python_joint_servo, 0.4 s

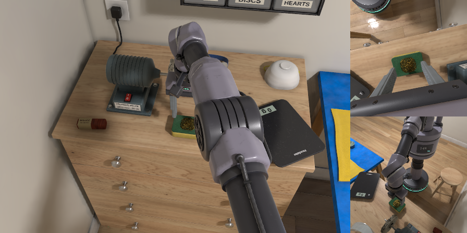R joints 25 78 30 -25 85 -5, 625 -272 87, 0 0 -100, 70 71 0, 64. Torso joints 196. Camera 103 115 862, 53 -35 -77, -57 -82 -2
arm.servo_j([0.430, 1.362, 0.531, -0.429, 1.486, -0.085])
arm.gripper.move(0.064)
torso.move(0.196)

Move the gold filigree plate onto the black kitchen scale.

arm.servo_j([0.434, 1.383, 0.539, -0.413, 1.426, -0.056])
arm.gripper.move(0.061)
